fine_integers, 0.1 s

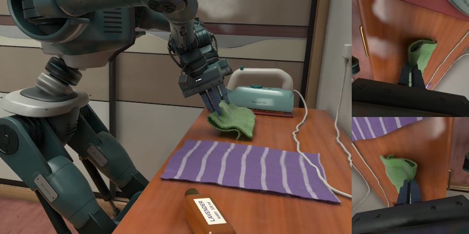R 399 14 779, 42 22 -88, -90 -3 -44, 5. L 399 165 779, 45 -20 -87, 89 2 45, 7. Base. Camera 546 -934 993, -26 94 -24, 96 27 4
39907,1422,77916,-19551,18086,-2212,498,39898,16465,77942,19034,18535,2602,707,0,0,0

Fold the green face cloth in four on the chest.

37581,1359,76451,-19253,17750,-2691,3499,37598,16401,76527,18767,18187,3078,3508,-6,-16,-1
